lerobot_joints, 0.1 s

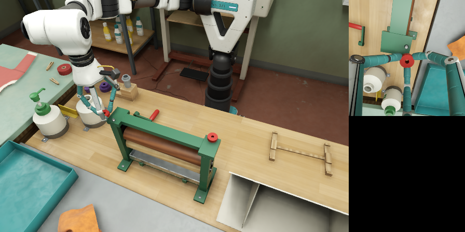R joints 109 26 -88 49 -86 104 -139, 700 -172 279, 0 0 -100, 96 -28 0, 22, tips 0 -17 197, 15 9 198, -15 9 198. Torso joints 291. Base. Camera 1041 282 830, -58 -33 -75, -45 89 -5
{"j1.pos": 108.6, "j2.pos": 25.9, "j3.pos": -88.1, "j4.pos": 49.4, "j5.pos": -85.8, "j6.pos": 104.0, "j7.pos": -139.5, "grip.pos": 13, "thumb_x.pos": 0.0, "thumb_y.pos": -17.3, "thumb_z.pos": 196.6, "index_x.pos": 14.9, "index_y.pos": 9.4, "index_z.pos": 198.1, "middle_x.pos": -14.7, "middle_y.pos": 9.4, "middle_z.pos": 198.1, "t1.pos": 290.9, "forward.pos": 0.0, "left.pos": 0.0, "turn_left.pos": 0.0}

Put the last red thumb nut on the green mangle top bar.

{"j1.pos": 108.7, "j2.pos": 25.1, "j3.pos": -87.9, "j4.pos": 48.8, "j5.pos": -85.7, "j6.pos": 104.1, "j7.pos": -143.2, "grip.pos": 23, "thumb_x.pos": 0.0, "thumb_y.pos": 12.8, "thumb_z.pos": 184.6, "index_x.pos": -28.2, "index_y.pos": -17.2, "index_z.pos": 172.1, "middle_x.pos": 29.3, "middle_y.pos": -16.6, "middle_z.pos": 171.1, "t1.pos": 290.9, "forward.pos": 0.1, "left.pos": -0.1, "turn_left.pos": 0.0}
